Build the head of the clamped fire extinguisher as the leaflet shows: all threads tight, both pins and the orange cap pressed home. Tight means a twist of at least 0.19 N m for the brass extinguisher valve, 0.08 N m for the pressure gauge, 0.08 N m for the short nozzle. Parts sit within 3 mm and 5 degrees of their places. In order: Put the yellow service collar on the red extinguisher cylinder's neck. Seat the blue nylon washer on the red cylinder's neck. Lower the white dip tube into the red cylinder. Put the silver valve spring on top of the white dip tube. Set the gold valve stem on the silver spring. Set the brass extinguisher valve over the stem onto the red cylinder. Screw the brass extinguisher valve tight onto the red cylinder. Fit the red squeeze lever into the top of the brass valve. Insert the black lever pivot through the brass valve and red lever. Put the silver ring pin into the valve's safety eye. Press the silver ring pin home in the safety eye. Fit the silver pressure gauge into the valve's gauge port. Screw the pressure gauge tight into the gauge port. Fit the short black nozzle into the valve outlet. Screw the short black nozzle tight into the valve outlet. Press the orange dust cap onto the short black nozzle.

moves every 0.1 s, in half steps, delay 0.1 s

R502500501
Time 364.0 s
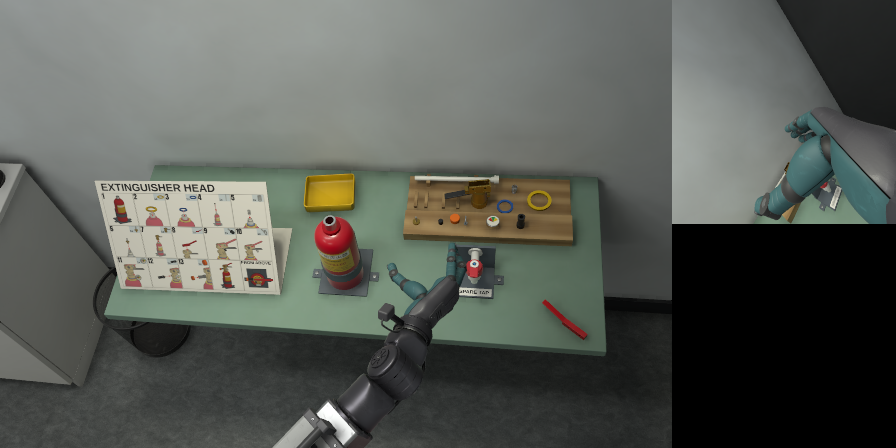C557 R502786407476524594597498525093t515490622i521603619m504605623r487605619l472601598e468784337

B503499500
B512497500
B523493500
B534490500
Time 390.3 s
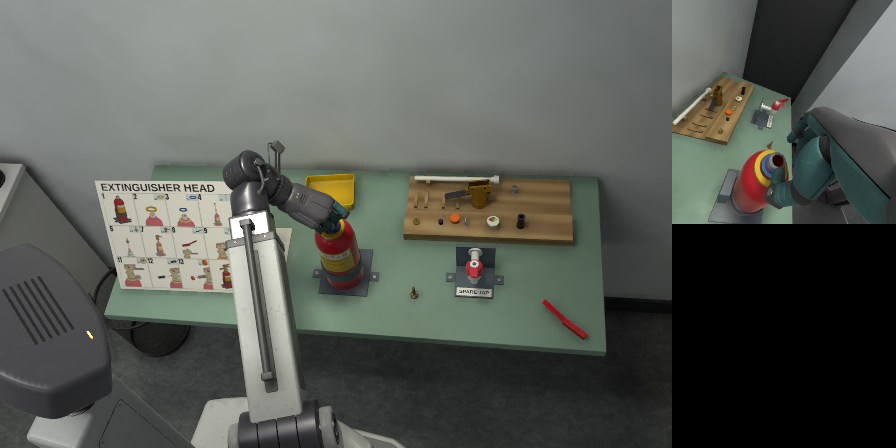C557 R451823460513597518591496459022t516520605i516576605m506536586r492531578l482532570e422782435

Rt501499501i500501502
Rt501496505i499507508
Rt503486513i499517513
Rt499477515i499521511
Rt496476510i500516505
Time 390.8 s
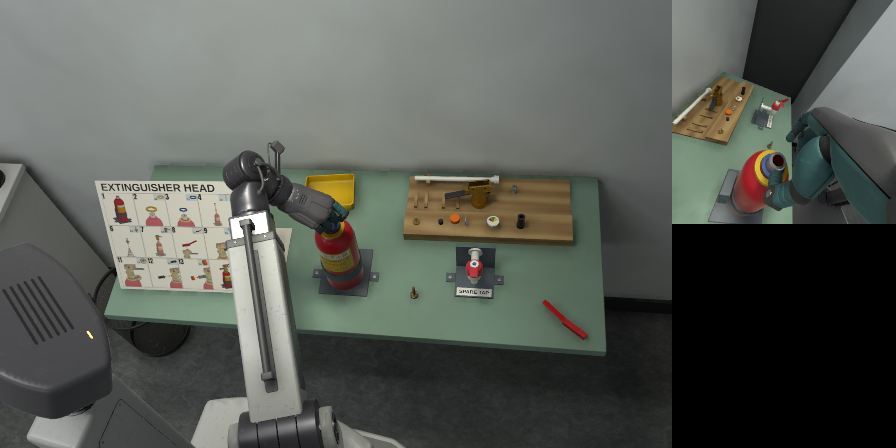C557 R451823460513597518591496459031t518514612i515585614m506536587r492531578l482532570e422783435

Rt499485503
Rt501493500i501505499
Rt501497500
Rt498499500i500502499
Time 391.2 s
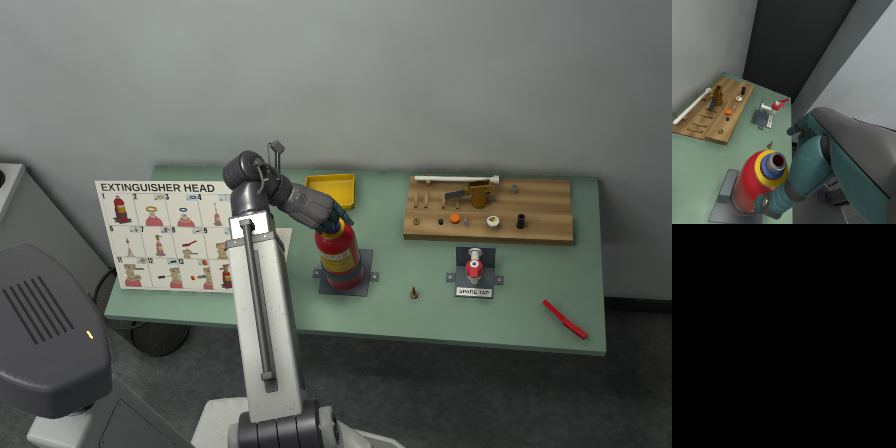C557 R451823460513597518591496459063t517491622i515601619m506536587r492531578l482532570e422783435

R513500506498494506500t498505500i499496501
R531502513492486516500t499509500i499492502
R554500516488474527500t500511500i500491503
R574496519489462535500t500511500
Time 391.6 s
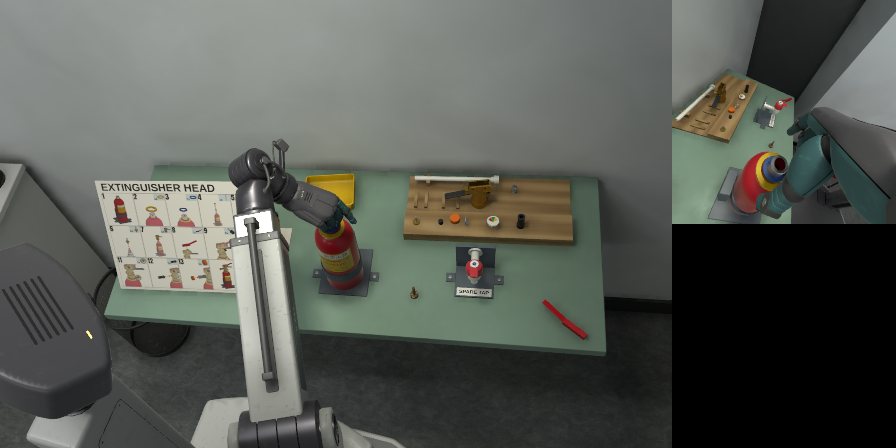C557 R454824461506598516593500463058t515495622i515599620m506536587r492531578l482532570e426781435

R590490522495452537500t500511500i500494502
R598488526501446537500t500511500i500493501
R603490532506442533500t500509500i500491501
R606494538510438529500t500506500i500490501
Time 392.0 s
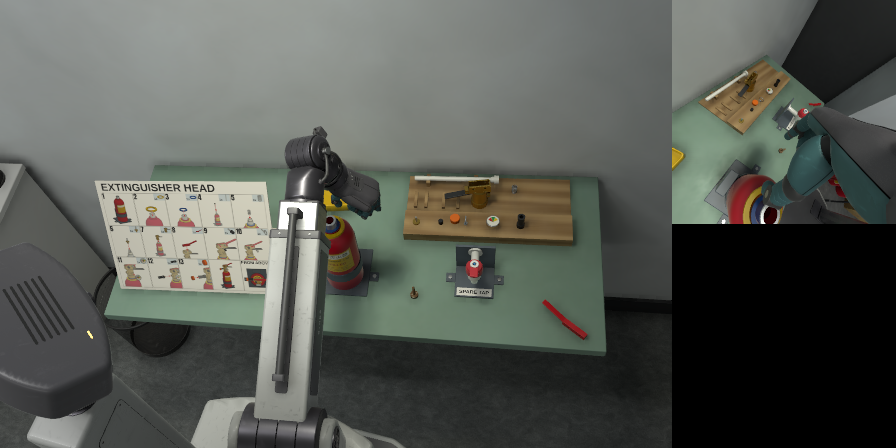C557 R471822465475596508597525496040t515509622i515590622m506536587r492531578l482532570e452775435

R611502544515438523500t500504500i500491501
R613510551520438519500t500504500i500490500
R611518557525438513500t500504500i500490500
R608528560529440508500t500506500
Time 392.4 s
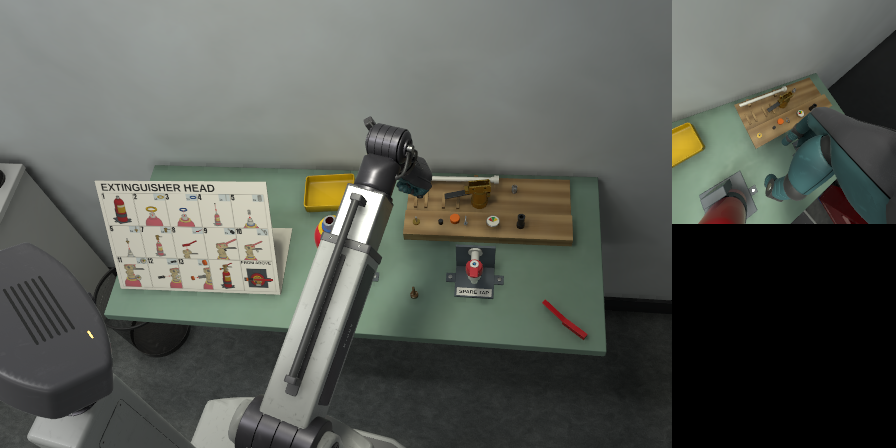C557 R493822474455589500581541542027t515516622i515578623m506536587r492531578l482532570e484774438

R606536563532446505500t500507500
R603542564534452502500t500499499i500495499
R597550564535456498500t501512496i502483497m500499497r500500497l501500498
R592558565538462495500t500501500i500501500m500500501r499500500l500500501
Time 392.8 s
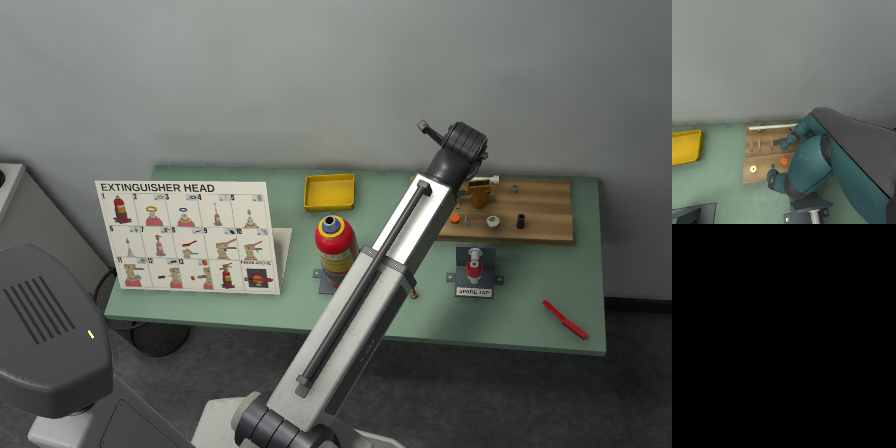C557 R516829487450587500553531579017t515522622i515570623m506536587r492531578l482532570e514783444

R585564564536468494500t500502500i500502500m500500501l500500501
R579570565535472492500t501510498i501493499m500499498r500499498l501500499
R575578564534474489500t500500501i500503500m500501500r500501500l501501501
R570586560534478489500t499497501i499507501m500501501
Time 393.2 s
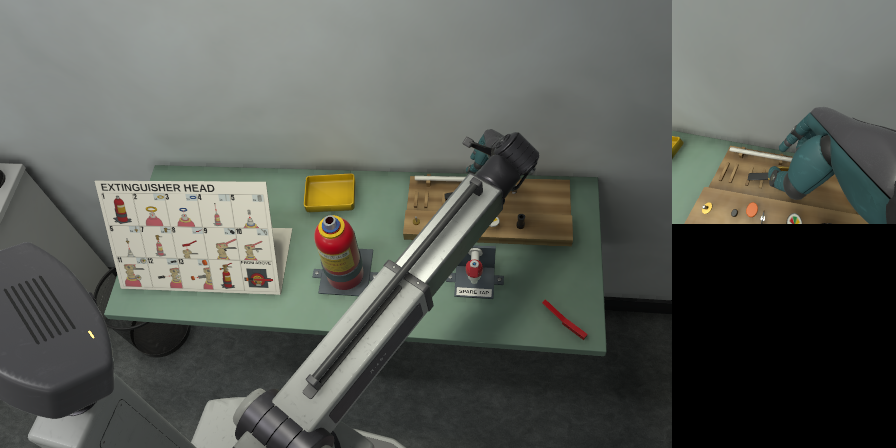C557 R535842501452587510530506595008t516527621i516564622m506536586r491531578l482532570e536799451

R558596552532484490500m500501502r500500501
R547604544527488489500l500500501
R530598530522492489500
R513580516515496494500r500500499
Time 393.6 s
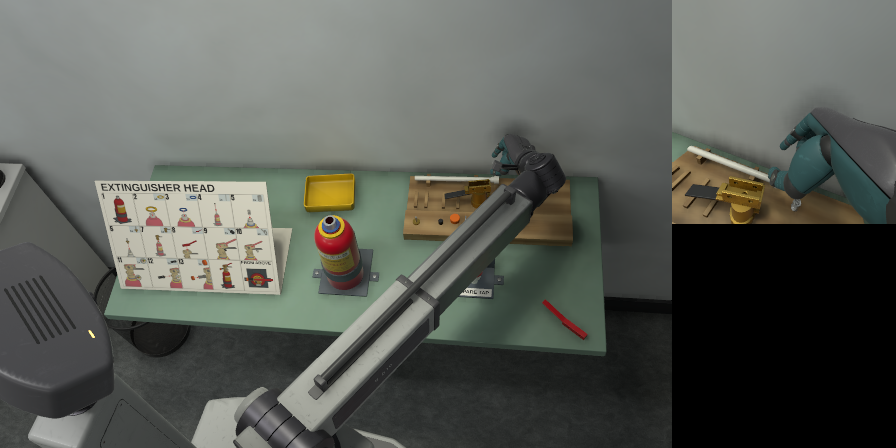C557 R548862513457587524516482597014t515525622i515570623m506537587r491531579l482533571e551822456

R502552507507498498500
R500524503
hold
hold
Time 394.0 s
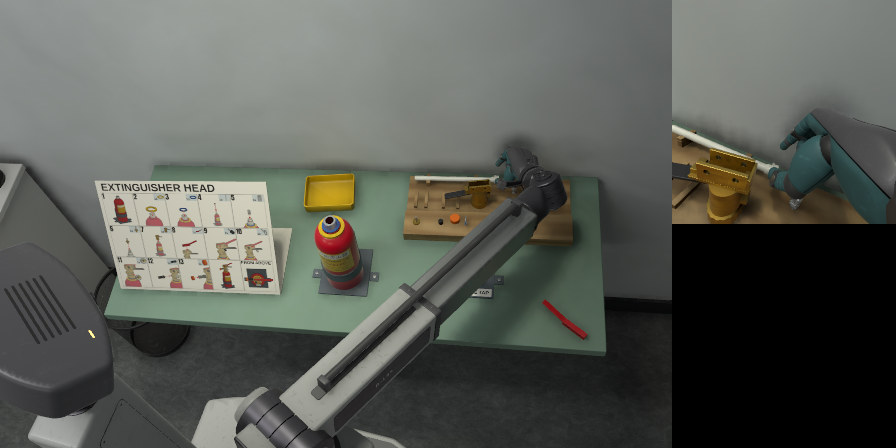C557 R550874515459586529513474596014t515525622i515571623m506537587r491531578l482532571e553834457

hold
hold
hold
R497500500
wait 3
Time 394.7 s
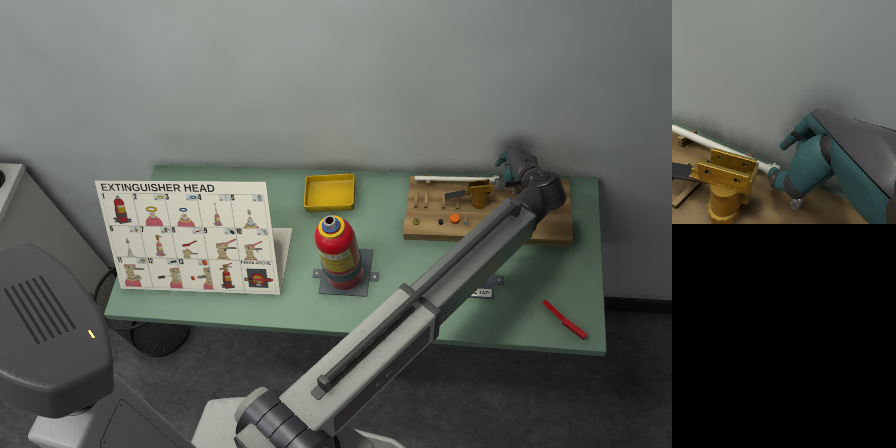C557 R550874515459587529514475596014t515524622i515571623m506537587r491531578l482532571e553834457

R499514502
R499530502
R502536501
R502534501500500497500
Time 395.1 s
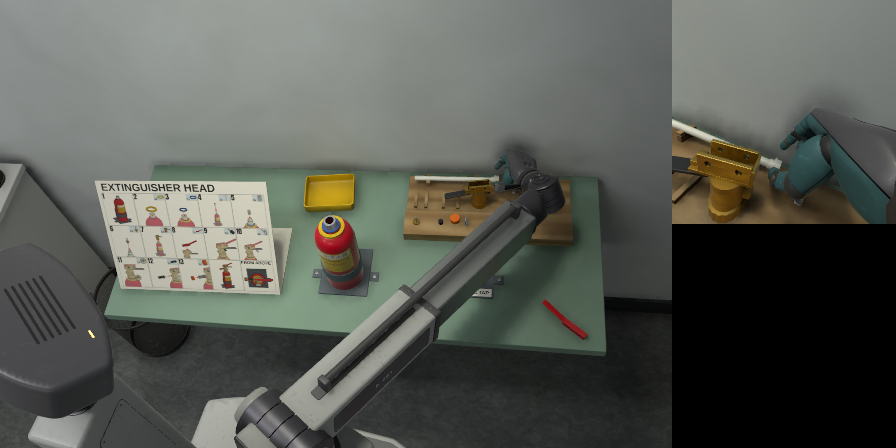C557 R550878515459586529514475596014t515524622i515571623m506537587r491531578l482532571e553837457

R500520500
hold
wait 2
R500502500t500503500i500493499
Rt500505500i500492499
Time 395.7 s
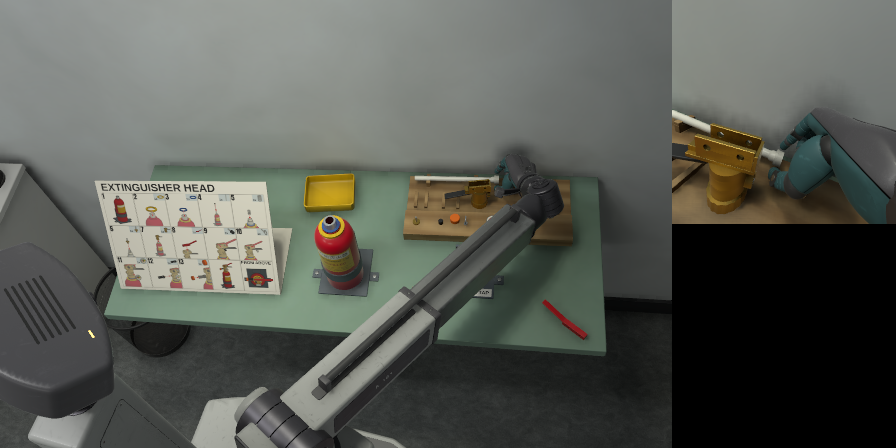C557 R550881515460587529513475596015t515524622i515571623m506537587r491531578l482532571e552841457

R500502503
Rt500504500i500499500
R500500500t500504500i500504500
Rt500504500
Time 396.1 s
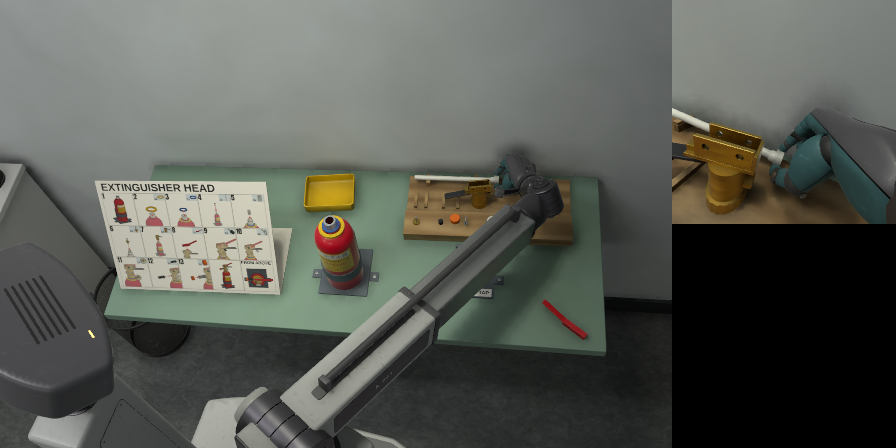C557 R550882516460587529513475596007t515529622i515564622m506537587r491531578l482532571e552841457

R500500500t500504500
Rt500504500
Rt500501500i500497500
Rt501505498i501492499m500499498r500499498l501500499
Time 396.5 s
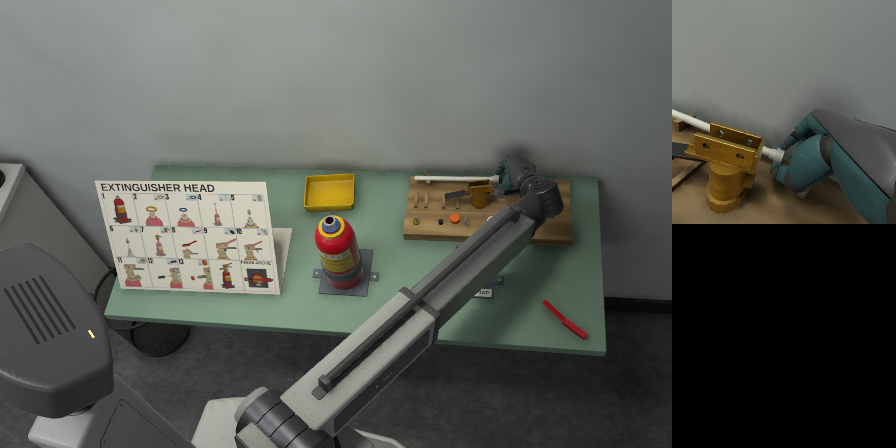C557 R550882515460587529513475596005t515533622i515568623m506537587r491531578l482532571e552841457

Rt501510496i501488498m500498496r500499496l502499496
R499498502t501512496i501488498m500498496
R497484500499500492500t501513496i501488498m500498496r500499496l502499496
R494468501497500482500m500498496r500499496l501499496
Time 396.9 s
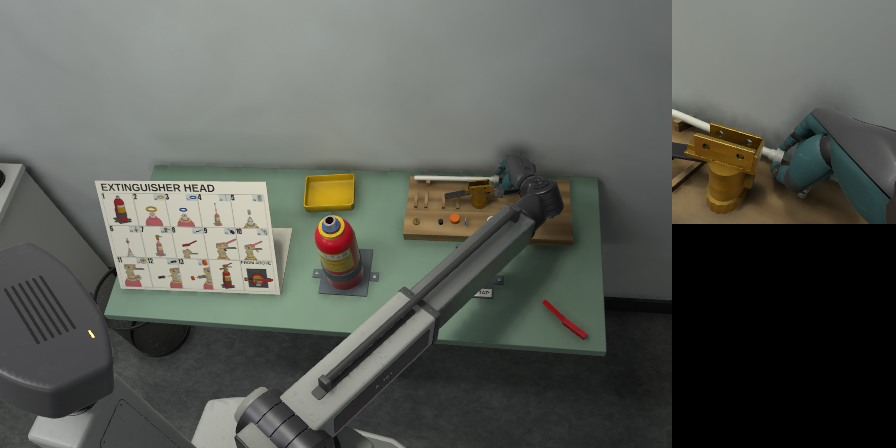C557 R550882515460587529513475596002t515533622i515564622m506535584r491531576l483531567e552841457

R492456501497500475500t501514495m500498496r500499496l501499496
R487448503497500469500m500499496r500499496l501499496
R476436504494500459500m500499496r500499496l501500496
R464424506492500450500m500499496r500499496
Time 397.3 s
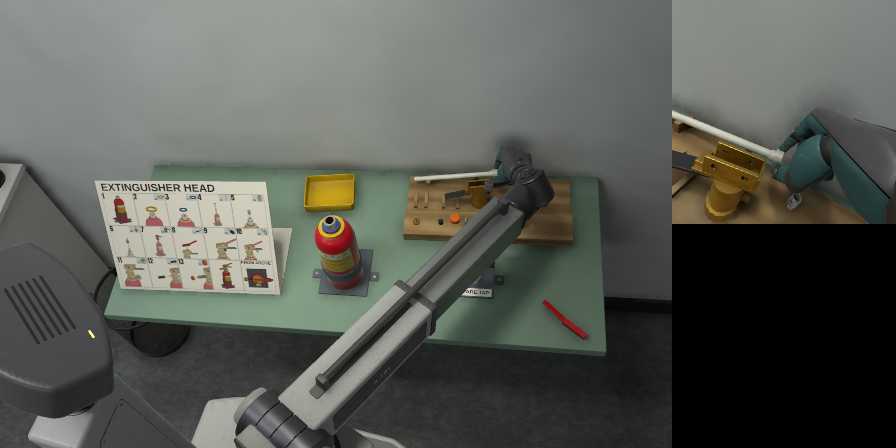C557 R549873516476593527509475596000t515533622i516563622m507533579r492529572l483530562e545830457

R452418508492500444500t502513496m500499496r500499496l500500498
R444420508492500444500m500499496r500499496l500500498
R434424511493500445500
R427430510493500445500t502514495m500500497r500500497l500501499
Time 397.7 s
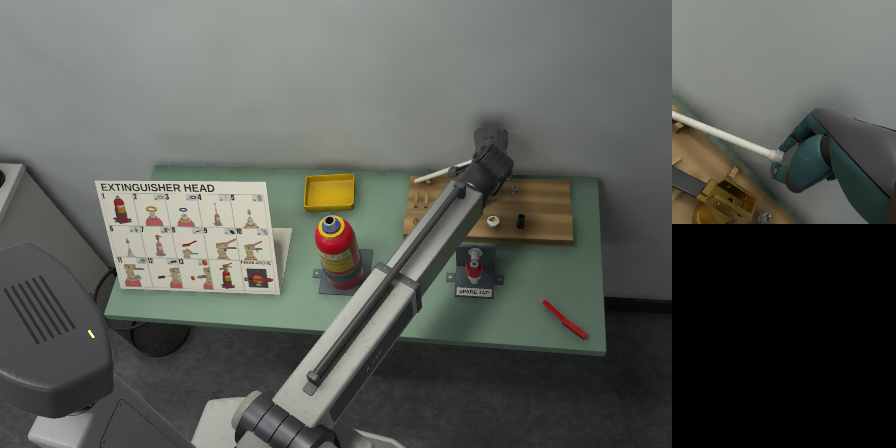C557 R540856517515597521499479598000t515533622i516563622m507532574r492528567l483530558e522812459

R420436512492500447500
R415438513492500447500
R412440513492500447500i501491498m500501498r500501498
R407440512492500447500
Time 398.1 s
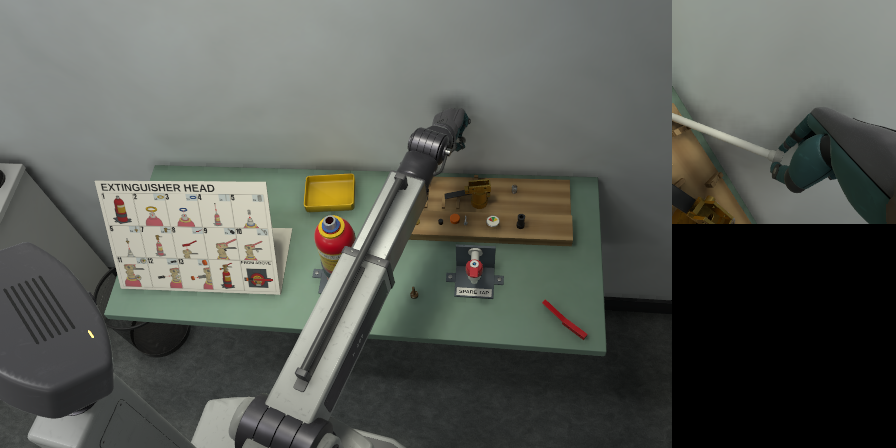C557 R525841519552584516492486599000t515533622i516563622m507532571r492528565l483531557e493801461

R406440511492502450500
R408436502493504458500
R415430477495510475500
R422426450496516489500
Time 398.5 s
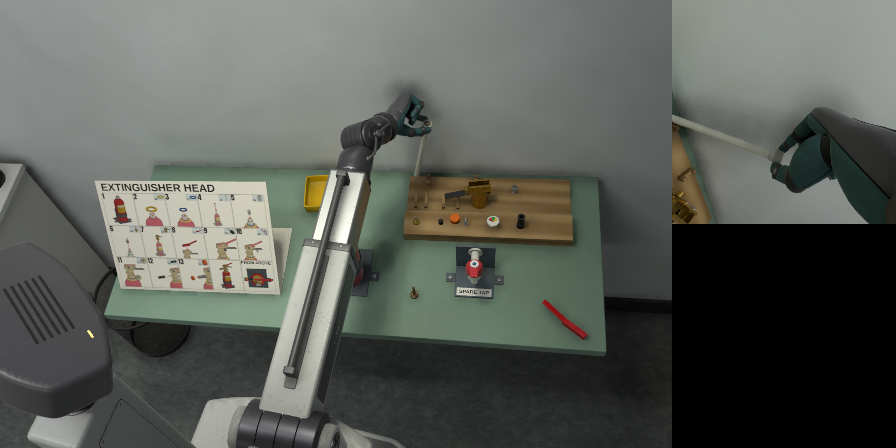C557 R505826521578561511490495599000t515533622i516563622m507533570r492529565l483531557e465796464

R429424432497520495500
R433424424497520495500
R437424423497520495500
R441422421495520496500
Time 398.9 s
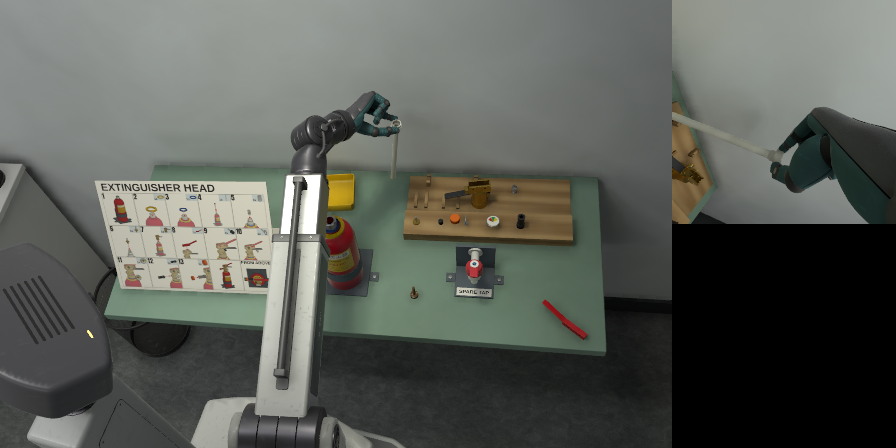C557 R488809507583556500502497600000t515533622i516563622m507533570r492529565l483531557e446784455

R441422421495520496500
R442422422495520496500
R444422420495522496500
R445420422497524495500
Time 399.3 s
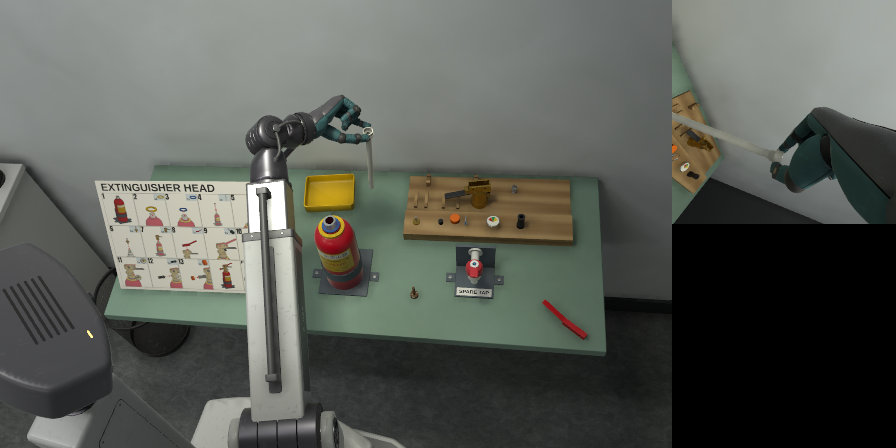C557 R474792490584553487516499599000t515533622i516563622m507533570r492529565l483531557e431771444

R443420425495524493500
R441420426494526495500
R440424428494532495500
R444436433494534492500
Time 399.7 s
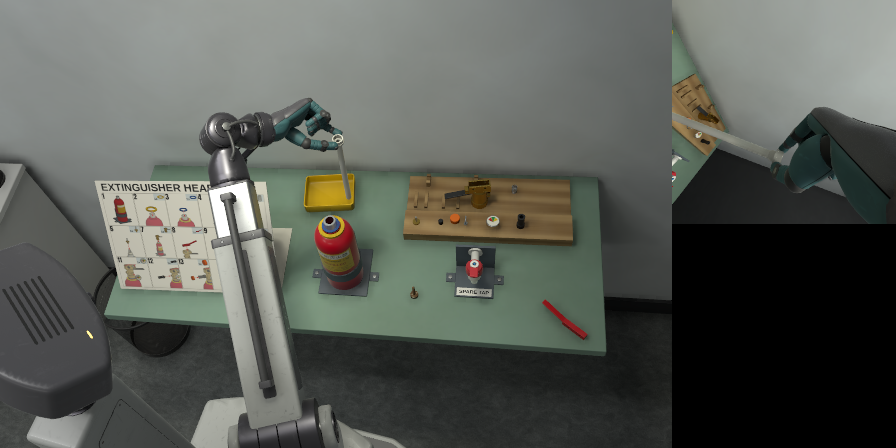C557 R461774472583549472532499595000t515533622i516563622m507533570r492529565l483531557e416757437

R460478454492530494500
R479522478494524495500
R494526495
R502512501497506500500
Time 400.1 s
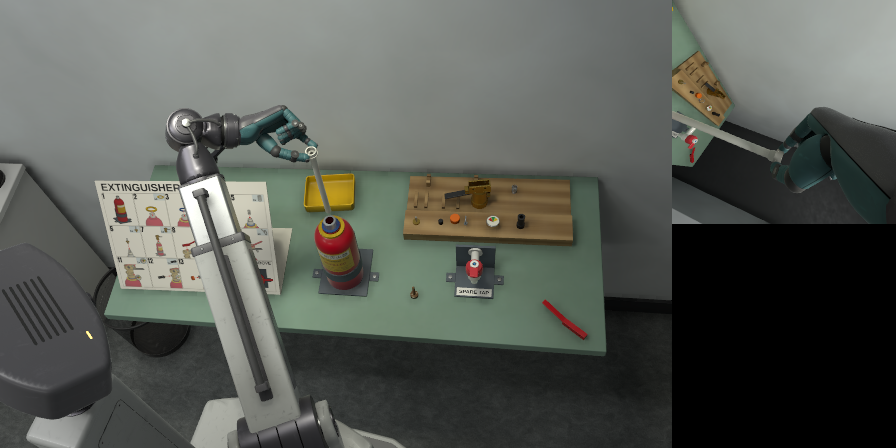C557 R451768461577544454551499586000t515533622i516563622m507533570r492529565l483531557e406754437

hold
hold
hold
hold
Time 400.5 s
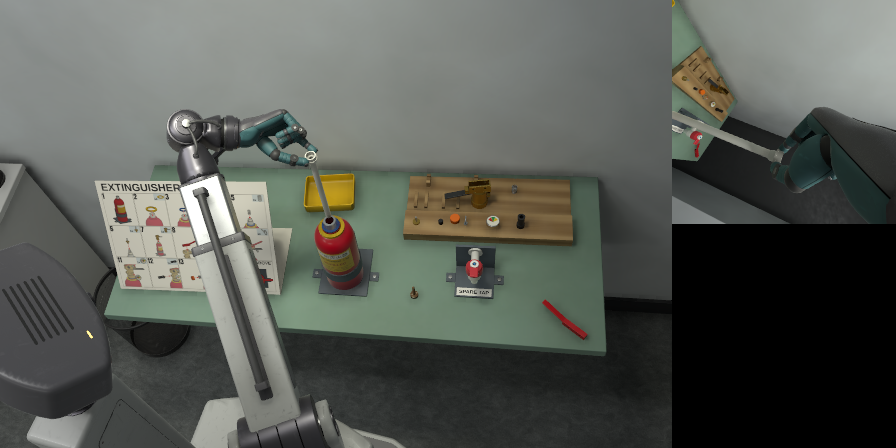C557 R450770460576544452554500584000t515533622i516563622m507533570r492529565l483531557e405755439

R506500502
hold
R506500502
hold
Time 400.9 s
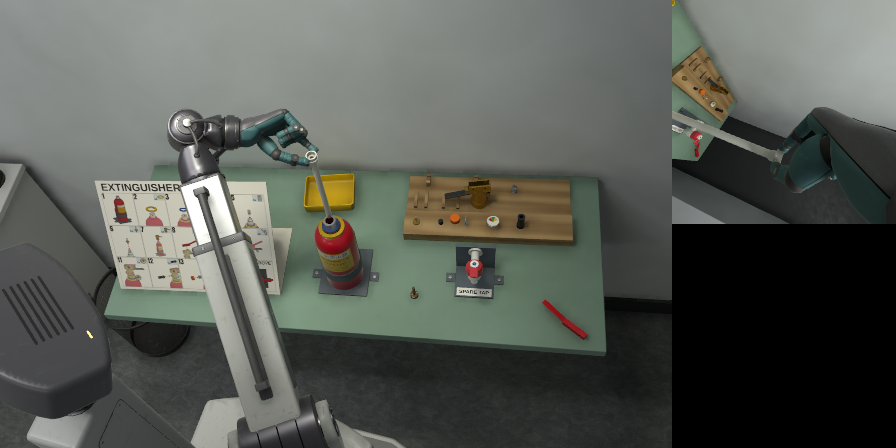C557 R451770460576544452554500584000t515533622i516563622m507533570r492529565l483531557e406755439

hold
hold
R502508501
R500516503
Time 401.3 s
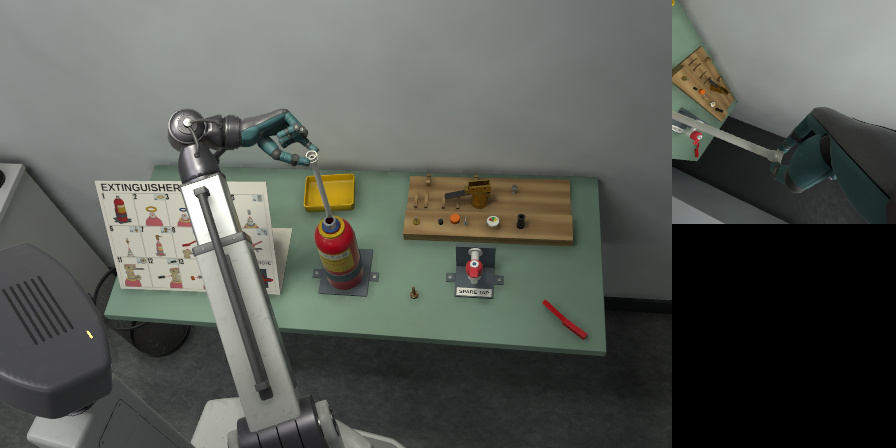C557 R451770461576544452554500584000t515533622i516563622m507533570r492529565l483531557e406755439

R499520504
R499516504
R500510503
hold
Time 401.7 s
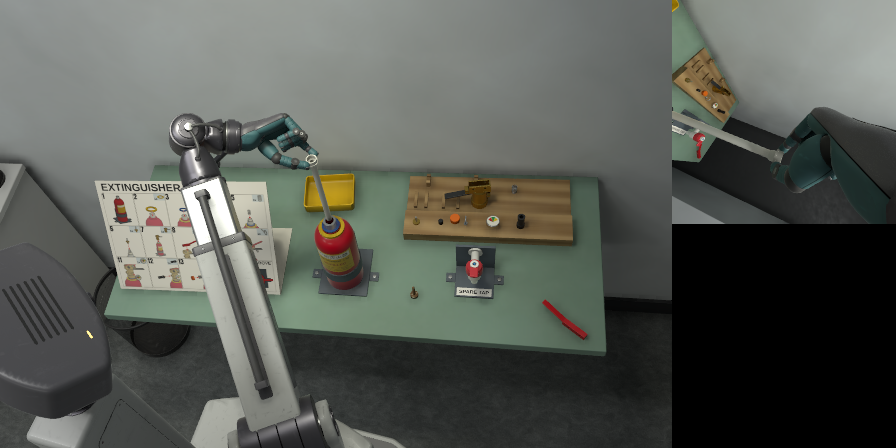C557 R450774461576543452554500584000t515533622i516563622m507533570r492529565l483531557e405758439

hold
hold
R504502501
R506504499
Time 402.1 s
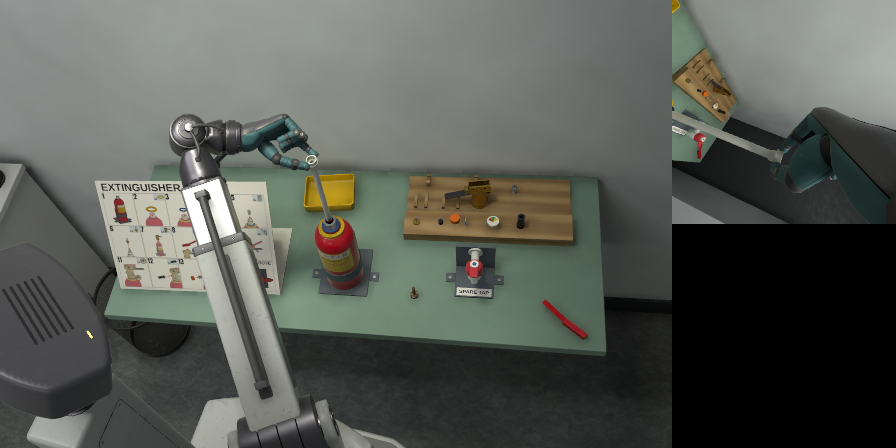C557 R450774461576544452554500584000t515533622i516563622m507533570r492529565l483531557e405759439

R506508499
R503512500
hold
hold
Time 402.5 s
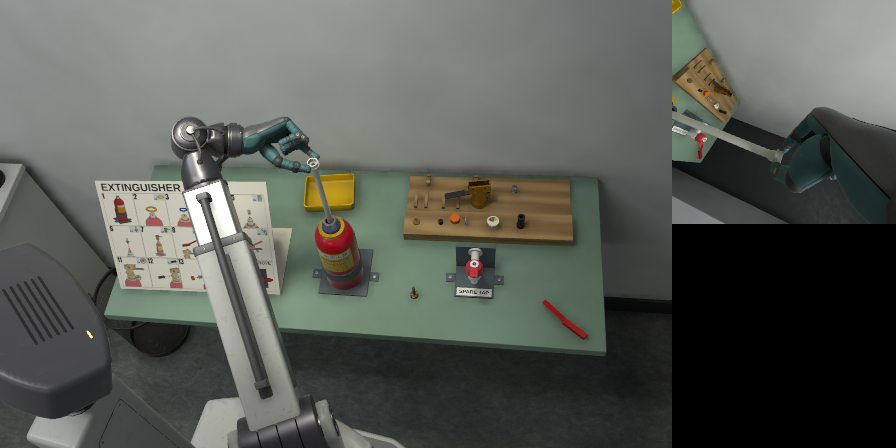C557 R450776461576543452554500584000t515533622i516563622m507533570r492529565l483531557e405760439

R503500503
hold
R503504503
R504518501
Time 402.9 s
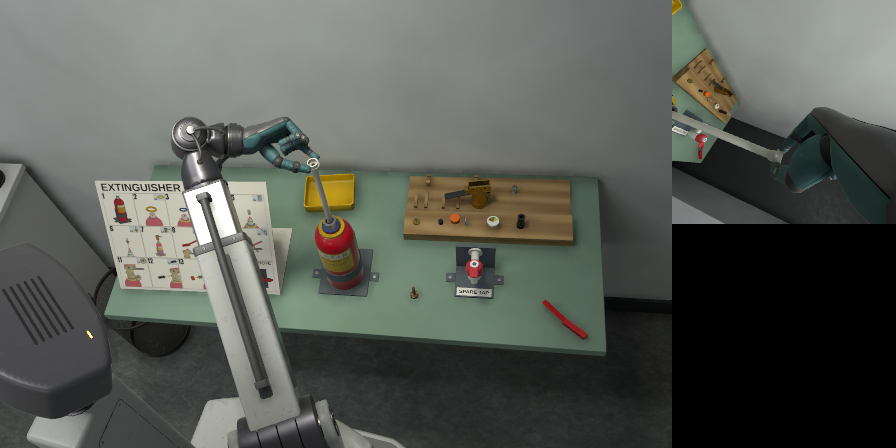C557 R450776461576543452554500584000t515533622i516563622m507533570r492529565l483531557e405761439

R504538501
R503560500
R502578501
R502592501
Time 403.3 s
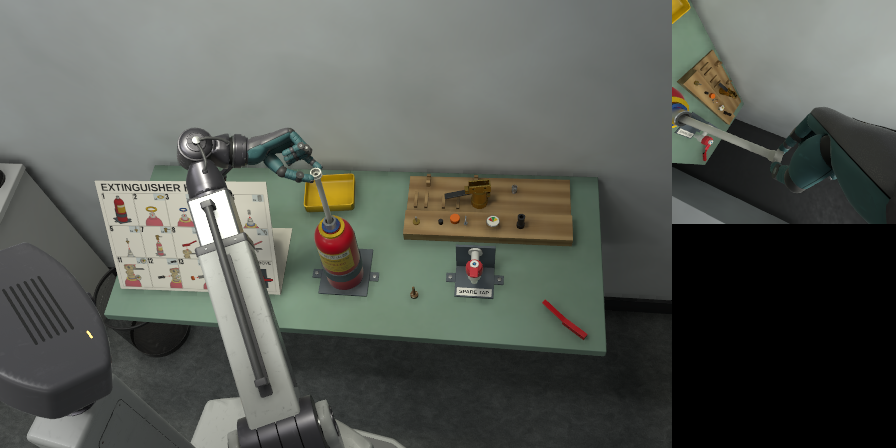C557 R450786461576543452554500584000t515533622i516563622m507533570r492529565l483531557e406767438

R502600501
R502602501
R502598501
R502582501
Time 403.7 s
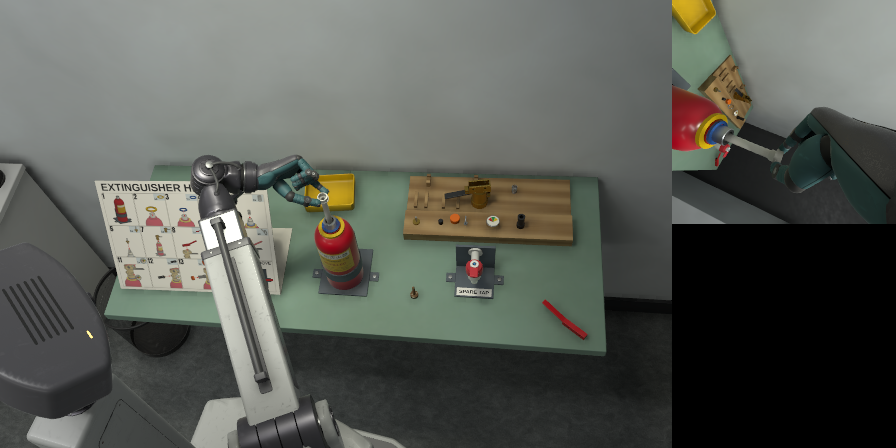C557 R450808461576543451554500584000t515533622i516563622m507533570r492529565l483531557e406785437

R502562501
R502534501
hold
hold
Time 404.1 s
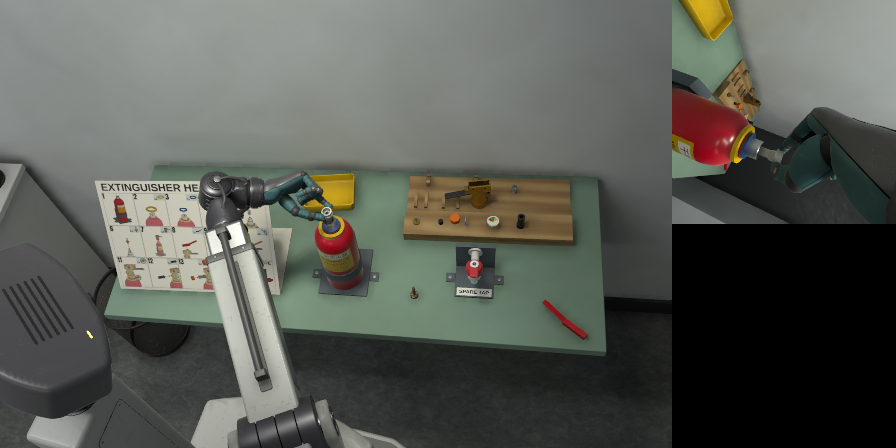C557 R450819461576543452554500584000t515533622i516563622m507533570r492529565l483531557e406796437

hold
hold
hold
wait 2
R503512500
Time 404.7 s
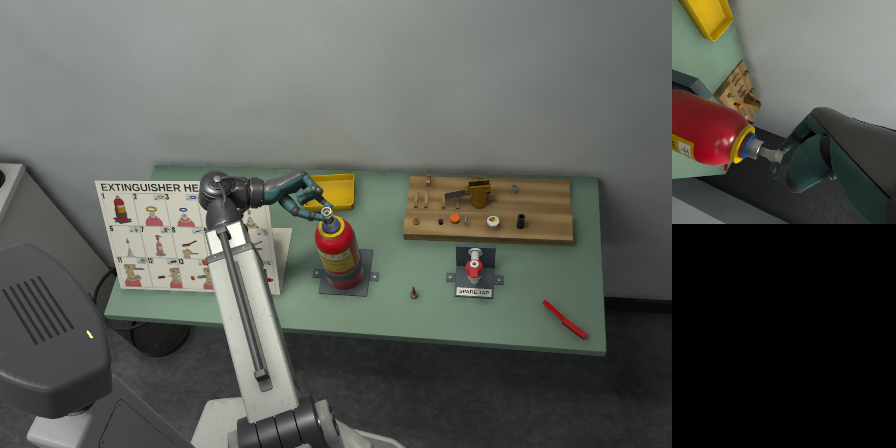C557 R450819461576544452554500584000t515533622i516563622m507533570r492529565l483531557e406796437

R503522500500500497500
R504526501
R504522501
R503514500
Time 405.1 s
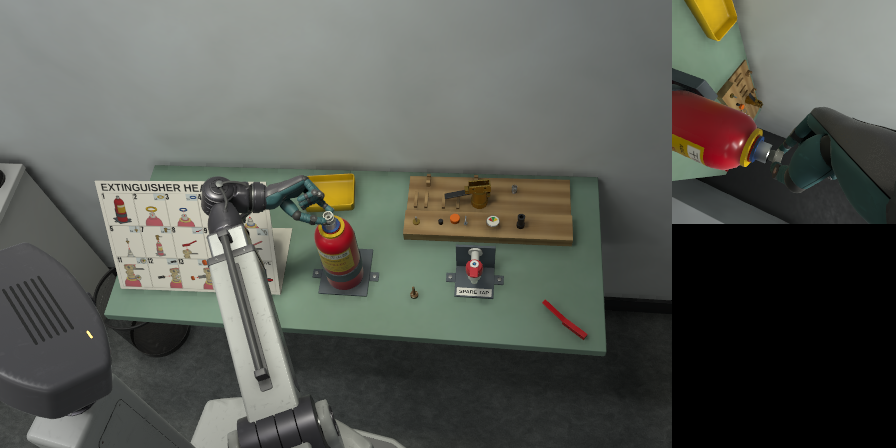C557 R450823461577542452554500584000t515533622i516563622m507533570r492529565l483531557e406800437

hold
hold
hold
R503502503t501507498i501495499
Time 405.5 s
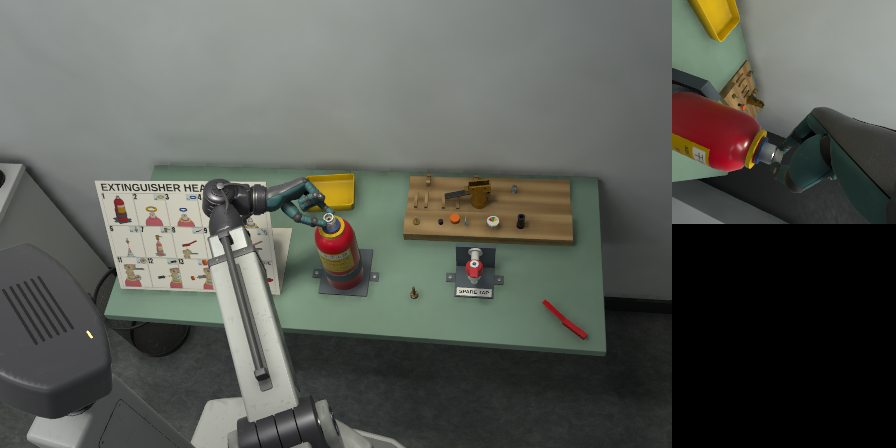C557 R450824460577542452554500584000t515533622i516563622m507533570r492529565l483531557e406801436

Rt500499500i500499500r500500501
Ri500499500r500500499
Rt500499500i499500500r500500499
Ri500501500r500500499
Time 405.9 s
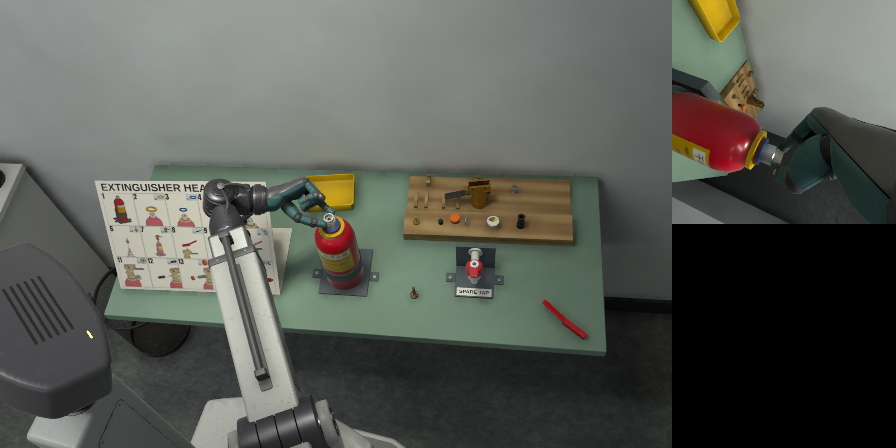C557 R450825461577542452554500584003t515531622i515564623m507533570r492529565l483531557e406801437

Rt500499500
Rt500495499i499505500m500500501r500500501
Rt500493499i499506500m500502505r500500503l500500502
Rt500495500i500504500m500501510r499502509l500500509
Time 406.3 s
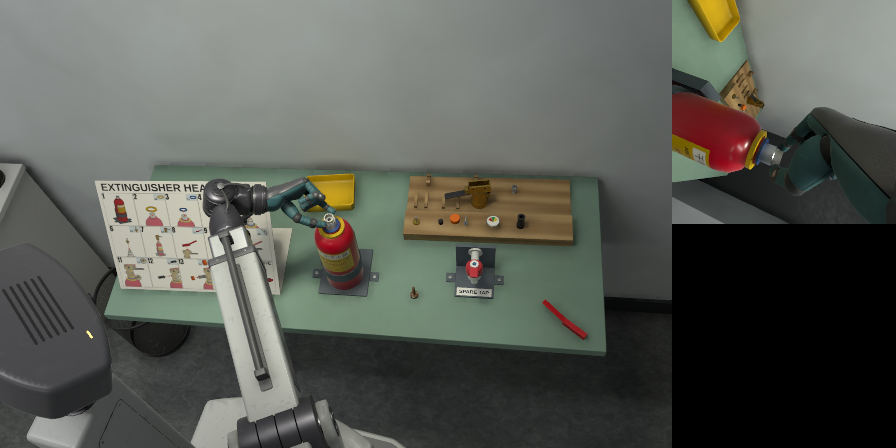C557 R450825461577542452554500584008t515528622i515568623m507533570r492529566l483531557e406801437

Rt500498500m500502512l500500506
Rr499501506l499501508
Rm500501503r500501504l500501506
Rm499501503r500501503l500501502
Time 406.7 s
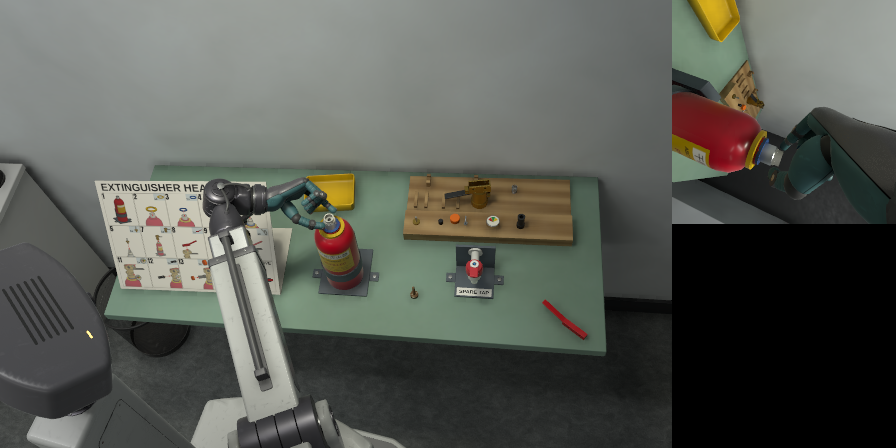C557 R450825461577542452554500584013t515525622i515570623m507535583r491530575l482531566e406801437

Rr500501502l500501502
Rm500501503l500501502
Rm500501502r500500501l500501503
hold
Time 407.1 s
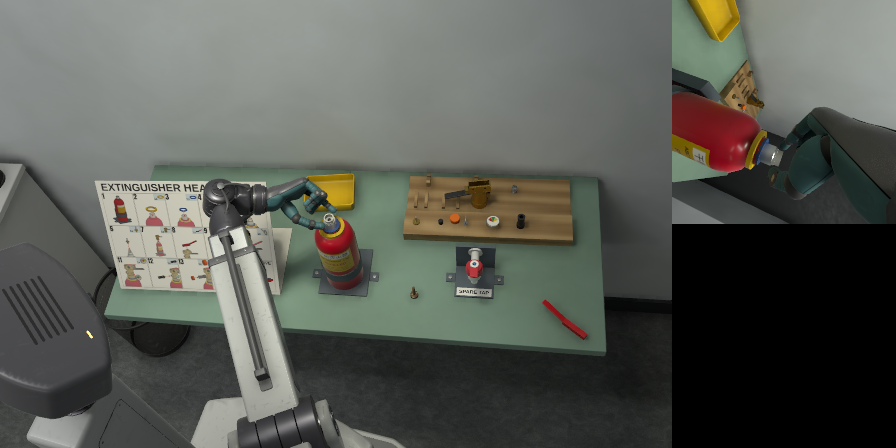C557 R450825461577542452554500584014t515525622i515570623m506536586r491531578l482532569e406801437

hold
Rl500500501
hold
R503488500
R502466501
